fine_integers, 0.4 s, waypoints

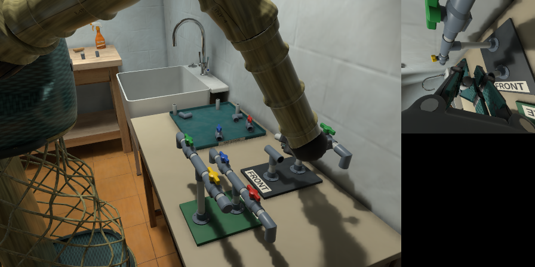R 810 -398 190, 43 76 -49, -49 -25 -83, 21. Base. Camera 278 -1031 653, 30 82 -48, 94 -35 -2
80996,-39839,18982,-19075,8376,-1279,2069,0,0,0

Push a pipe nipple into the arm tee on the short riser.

80909,-45502,13825,-17640,11268,-279,0,0,0,2
